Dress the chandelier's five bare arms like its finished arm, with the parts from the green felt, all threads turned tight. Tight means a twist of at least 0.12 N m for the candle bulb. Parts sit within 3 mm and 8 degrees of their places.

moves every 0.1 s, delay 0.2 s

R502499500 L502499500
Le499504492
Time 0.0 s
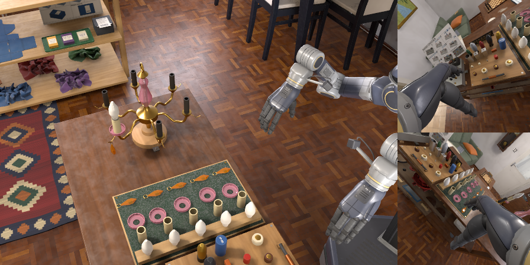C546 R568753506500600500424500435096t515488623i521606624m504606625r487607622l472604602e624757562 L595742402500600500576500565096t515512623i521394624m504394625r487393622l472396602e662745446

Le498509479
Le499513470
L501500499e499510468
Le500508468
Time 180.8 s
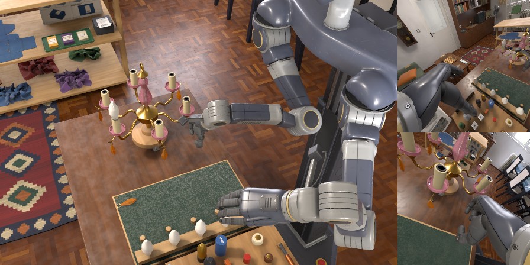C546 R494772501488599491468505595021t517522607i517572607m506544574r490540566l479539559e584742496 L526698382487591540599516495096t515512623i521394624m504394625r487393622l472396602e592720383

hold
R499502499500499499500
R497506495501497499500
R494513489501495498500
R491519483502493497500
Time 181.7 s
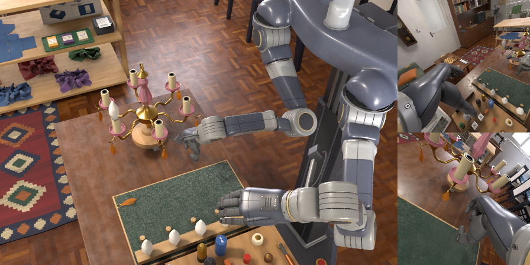C546 R490782492494600494456503590021t517522607i517572607m506544574r490540566l479539559e580743496 L526698382487591540599516495096t515512623i521394624m504394625r487393622l472396602e592720383

R494515488501495499500
R497509493500497499500
R499504498500498500500
hold
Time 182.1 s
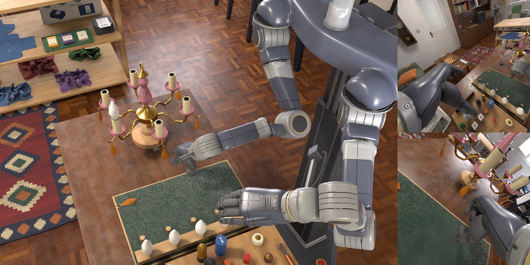C546 R486791484498600497447501585021t517522607i517572607m506544574r490540566l479539559e575744495 L526698382487591540599516495096t515512623i521394624m504394625r487393622l472396602e592720383

hold
hold
R500500501
R500501500
R499503498500499500500
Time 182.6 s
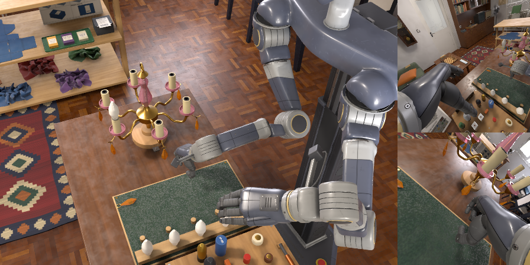C546 R486791484497600497446501584021t517522607i517572607m506544574r490540566l479539559e575744495 L526698382487591540598516495096t515512623i521394624m504394625r487393622l472396602e592720383

R498505497
R498506497501498499500
R499504498
hold
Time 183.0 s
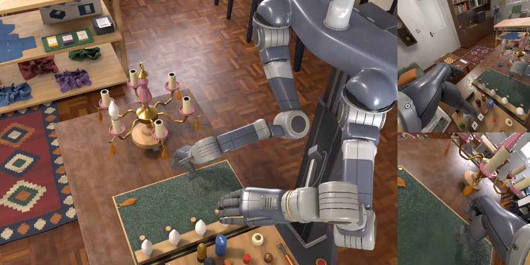C546 R485793483498600497445501584021t517522607i517572607m506544574r490540566l479539559e574745495 L526698382487591540599516495096t515512623i521394624m504394625r487393622l472396602e592720383

R500500501
hold
hold
R502494499
R504486496e503492493
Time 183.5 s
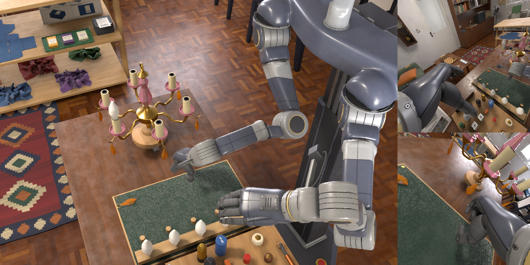C546 R485794482499600498444501583021t517522607i517572607m506544574r490540566l479539559e573745494 L526698382487591540599516495096t515512623i521394624m504394625r487393622l472396602e592720383

R507474491
R508465488
R508460488
R508458490
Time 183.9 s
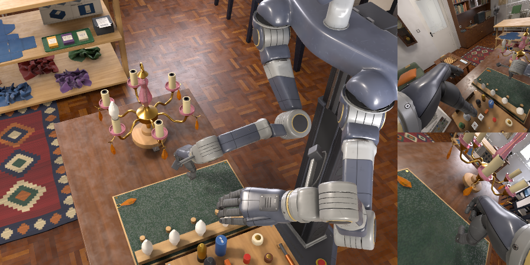C546 R487786479498600498444501583021t517522607i517572607m506544574r490540566l479539559e574742492 L526698382487591540599516495096t515512623i521394624m504394625r487393622l472396602e592720383

R507458491e502480485
R506457492e501479484
R505457493e499480486
R504457495e498480487
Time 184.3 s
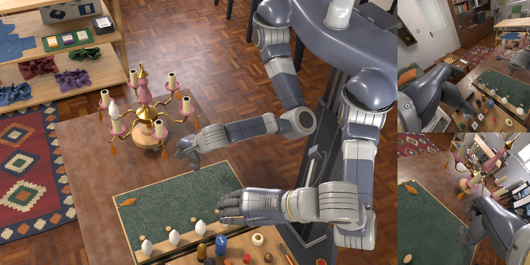C546 R490767473498600498444501583021t517522607i517572607m506544574r490540566l479539559e576735486 L526698382487591540599516495096t515512623i521394624m504394625r487393622l472396602e592720383

R504456496e497478487
R504456497e500471485
R503456497e502465484
R503456498e502462486
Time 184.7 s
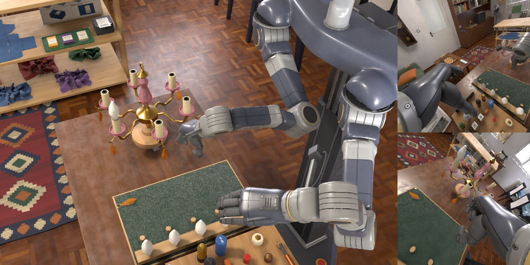C546 R492747471498600498444501583021t517522607i517572607m506544574r490540566l479539559e576725480 L526698382487591540599516495096t515512623i521394624m504394625r487393622l472396602e592720383

R502457500e502463489
R501461500e498467491
R501470501e499473494
R500480502e502479497
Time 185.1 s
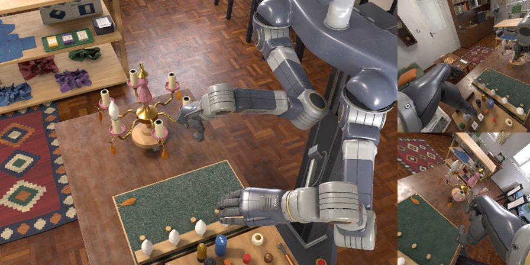C546 R493728469499600498444501583021t517522607i517572607m506544574r490540566l479539559e577709474 L526698382487591540598516495096t515512623i521394624m504394625r487393622l472396602e592720383

R500491501e502489499
Re499495499
hold
hold
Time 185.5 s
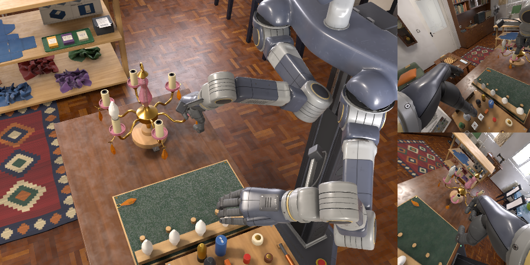C546 R493721469498600498444501583021t517522607i517572607m506544574r490540566l479539559e577700473 L526698382487591540599516495096t515512623i521394624m504394625r487393622l472396602e592720383

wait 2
R499499501499499500500
R497498501497498499500e495502499
R495498500496498499500
R493497499496497499500e490504498
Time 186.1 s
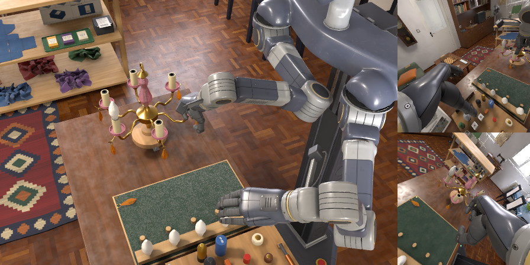C546 R493721469499600498444501583021t517522607i517572607m506544574r490540566l479539559e578699473 L526698382487591540599516495096t515512623i521394624m504394625r487393622l472396602e592720383

R491496498495495499500e485505497
R489495497494494499500e484504497
R488493497493493499500e484506498
R486491497493492500500e481506498
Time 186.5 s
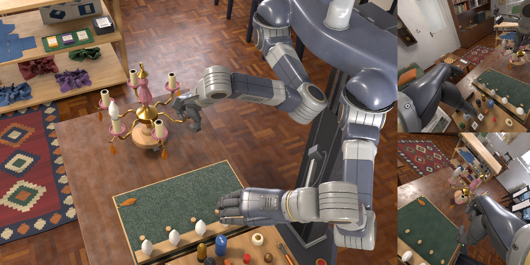C546 R489720467501600491439507579021t517522607i517572607m506544574r490540566l479539559e573701472 L526698382487591540599516495096t515512623i521394624m504394625r487393622l472396602e592720383

R484489496492490501500e478505498
R483487495492488501500e477507499
R483485495492486502500e474507500
R482483494492484504500e473508501
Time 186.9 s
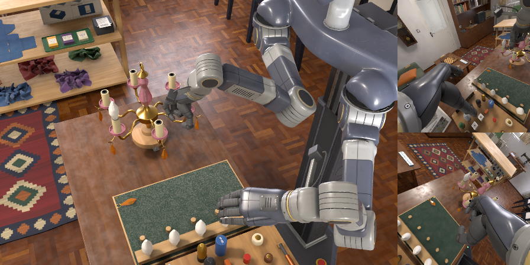C546 R483716465503598481430516569021t517522607i517572607m506544574r490540566l479539559e565703471 L526698382487591540598516495096t515512623i521394624m504394625r487393622l472396602e592720383

R481481494493482506500e472508502
R482479495495480507500e470509504
R483477496496478509500e468509506
R484476496497477511500e467509508
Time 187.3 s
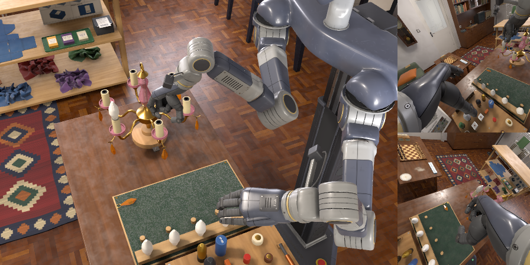C546 R475709461504596471414518548021t517522607i517572607m506544574r490540566l479539559e553707471 L526698382487591540599516495096t515512623i521394624m504394625r487393622l472396602e592720383

R486476496500475512500e467510510
R489477496502473513500e466510512
R491478496504472515500e465510515
R494481497507471516500e467511517
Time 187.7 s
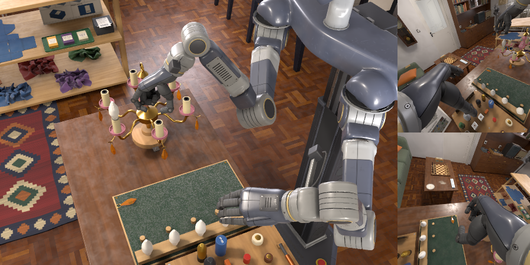C546 R467698458500595470401505514021t517522607i517572607m506544574r490540566l479539559e539711474 L526698382487591540598516495096t515512623i521394624m504394625r487393622l472396602e592720383

R498484497509470517500e467510520
R500488498511469518500e468511522
R501493500512469518500e469511525
R500494506507473517500e470514529
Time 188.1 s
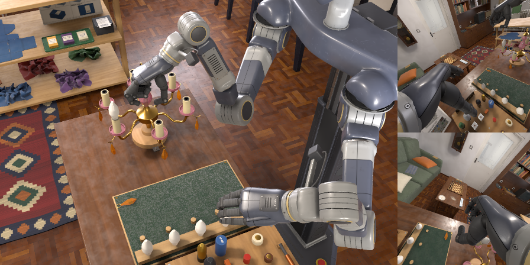C546 R464690456488597478407482468021t517522607i517572607m506544574r490540566l479539559e523715482 L526698382487591540599516495096t515512623i521394624m504394625r487393622l472396602e592720383

R497487518497481516500e469515534
R496477528489489515500e468513539
R500472532486492514500e469509543
R508474532488491512500e472509545
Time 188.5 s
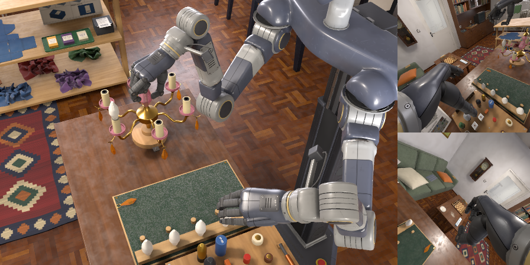C546 R462686458470593480434464434021t517522607i517572607m506544574r490540566l479539559e509721494 L526698382487591540598516495096t515512623i521394624m504394625r487393622l472396602e592720383

R515478529491492511500e474504548
R515479524493495507500e475496548
R512483521e476487548
R510489520500501499500e478482549
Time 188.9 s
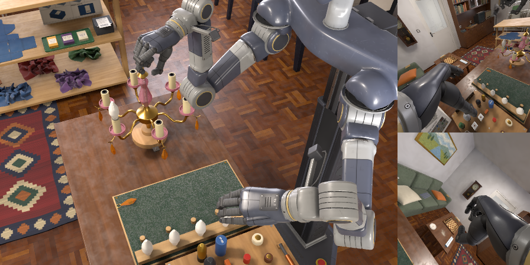C546 R464674471456581461452442434021t517522607i517572607m506544574r490540566l479539559e496724514 L526698382487591540598516495096t515512623i521394624m504394625r487393622l472396602e592720383

R510496520502502498500e483481550
R510502520503502496500e488483551
R509508520504503495500e494481550
R508513520506504493500e497484549
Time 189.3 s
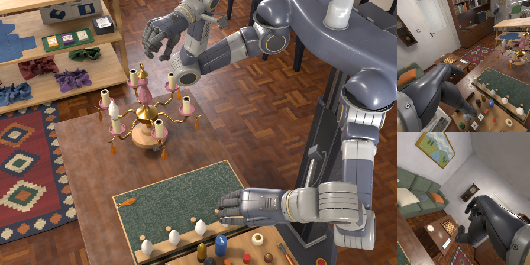C546 R469670479455580460453441435021t517522607i517572607m506544574r490540566l479539559e487716536 L526698382487591540599516495096t515512623i521394624m504394625r487393622l472396602e592720383

R506518520507504491500e502482547
R506521521507505491500e505485544
R506522522507507490500e508483543
R505523523507508489500e510485540
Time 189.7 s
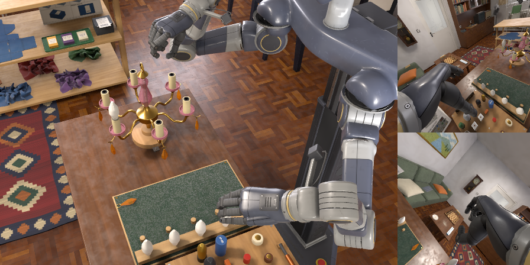C546 R472676488461587470443452433021t517522607i517572607m506544574r490540566l479539559e485708558 L526698382487591540599516495096t515512623i521394624m504394625r487393622l472396602e592720383

R505523523506508489500e513485536
R506523523506508489500e514486533
R506522523506508489500e514487529
R506520521505508490500e514489526
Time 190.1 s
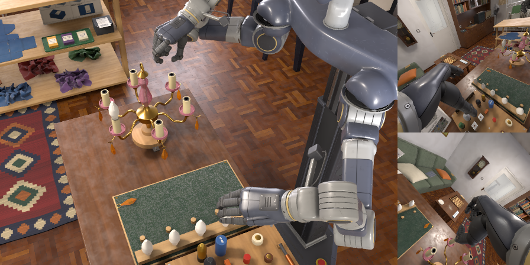C546 R475687498473595484430469436021t517522607i517572607m506544574r490540566l479539559e489701576 L526698383487591540599516495096t515512623i521394624m504394625r487393622l472396602e592720383

R506518520504508490500e514489521
R506516518504508491500e512491518
R506514516503507492500e511492515
R506511514503506493500e510492514
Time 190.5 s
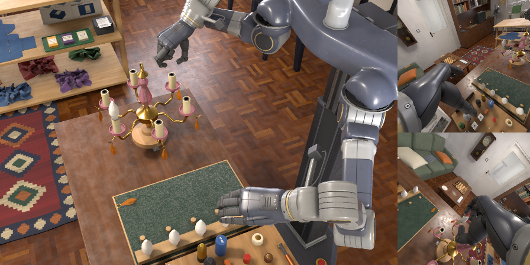C546 R477697508487599494418486444021t517522607i517572607m506544574r490540566l479539559e496696588 L526698383487591540599516495096t515512623i521394624m504394625r487393622l472396602e592720383

R505509512502505495500e509493510
R504507509502503496500e506496507
R503504506501502497500e504498505
R502501503
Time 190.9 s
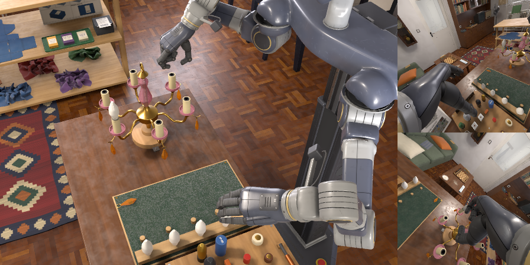C546 R480702514497600499412497452021t517522607i517572607m506544574r490540566l479539559e501693595 L526698383487591540599516495096t515512623i521394624m504394625r487393622l472396602e592720383

hold
R501500501
hold
hold
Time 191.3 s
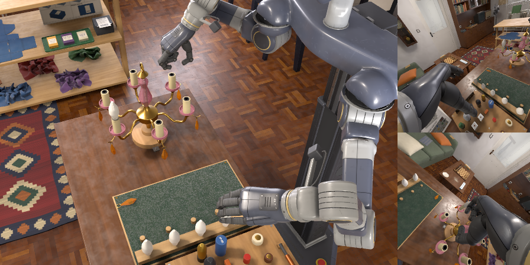C546 R480704516500600500411500454021t517522607i517572607m506544574r490540566l479539559e502692596 L526698383487591540599516495096t515512623i521394624m504394625r487393622l472396602e592720383

hold
hold
R502499501
R502499500
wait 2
R499504498t500501500i500499500e502494502
R496510493500501500500e503489503
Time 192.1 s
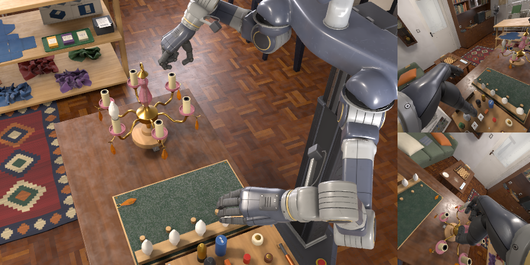C546 R481703516500600500411500454021t517522607i517572607m506544574r490540566l479539559e502692596 L526698383487591540599516495096t515512623i521394624m504394625r487393622l472396602e592720383

R491519487499504499500e496497496
R486527482498507499500e489505489
R482533477497511499500
R480537475496514500500
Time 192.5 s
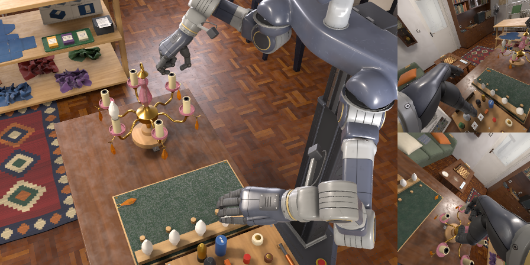C546 R478708512501600500410500456020t517522607i517571607m506544574r490540566l479539559e502690596 L526698383487591540598516495096t515512623i521394624m504394625r487393622l472396602e592720383

R481538474495516500500
R482537475495517500500
R482536476495518500500e484515471
R482536476494518500500e487516473
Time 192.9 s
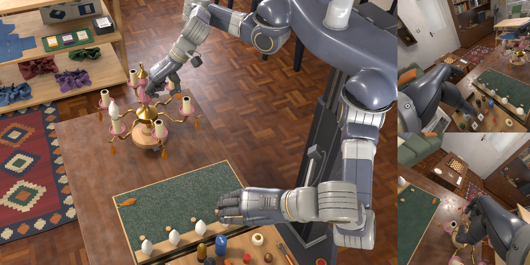C546 R469725501502600494403501475020t517523607i517571607m506544574r490540566l479539559e495695587 L526698382487591540599516495096t515512623i521394624m504394625r487393622l472396602e592720383

R483535477494518501500
R483534477495518501500e491528469
R483534477495518501500
R484534478495517501500
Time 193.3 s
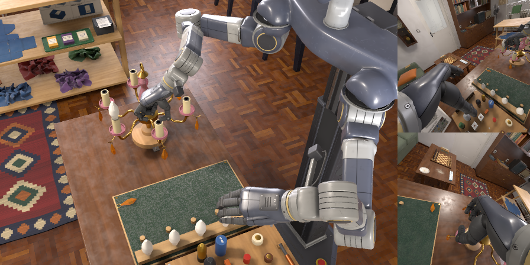C546 R461741490500599486400500502020t517523607i517571607m506544574r490540566l479539559e489703575 L526698382487591540599516495096t515512623i521394624m504394625r487393622l472396602e592720383

R484533478495517502500
R484533478495518503500e498517466
R484534478495518503500e500517464
R483535477495517503500e502517463
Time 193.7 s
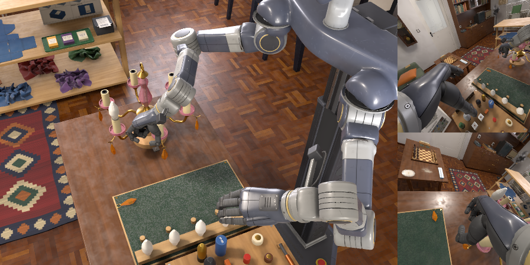C546 R453756479494598480404500528020t517523607i517571607m506544574r490540566l479539559e487714560 L526698382487591540599516495096t515512623i521394624m504394625r487393622l472396602e592720383

R484538478495517503500e505517462
R485540480495518503500e507516460
R487543481496517503500e510515459
R489545484496516503500e513514458
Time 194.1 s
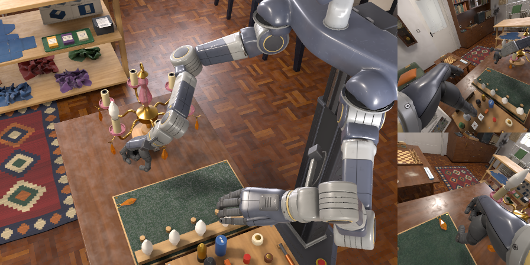C546 R445773468485596476415500553020t517523607i517571607m506544574r490540566l479539559e488722544 L526698382487591540599516495096t515512623i521394624m504394625r487393622l472396602e592720383

R493543489496515503500
R496537493497512503500
R498527497
R500516500499502501500
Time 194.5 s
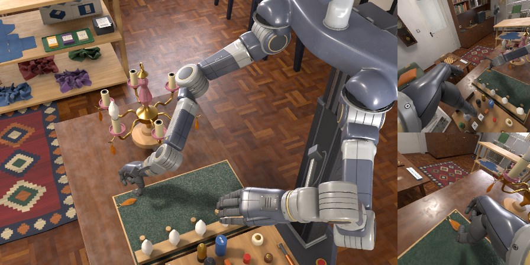C546 R440792461475594476431500572020t517523607i517571607m506544574r490540566l479539559e494728527 L526698382487591540599516495096t515512623i521394624m504394625r487393622l472396602e592720383

R501508502
hold
hold
hold
